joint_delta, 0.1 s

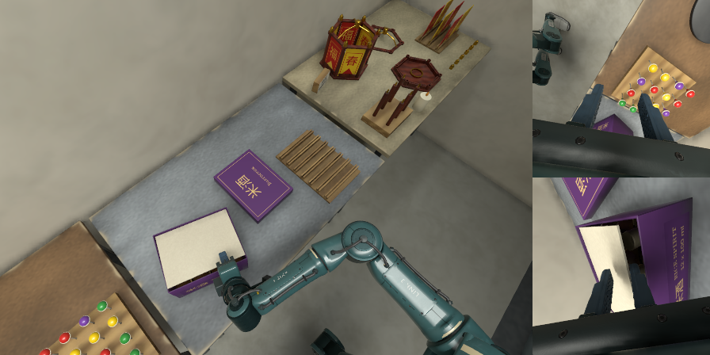R joints 90 10 -102 88 43 -88 15, 587 -39 171, 69 -27 -67, -62 24 -74, 24. L joints 89 63 -60 74 89 -113 -58, 485 448 315, 5 -14 -99, 94 34 0, 48. Torso joints 366. Base. Camera 404 27 1008, 31 -36 -88, -71 -70 4

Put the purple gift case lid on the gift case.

R499499499507498494507500 L508508479519516512519532 T502 B500500500
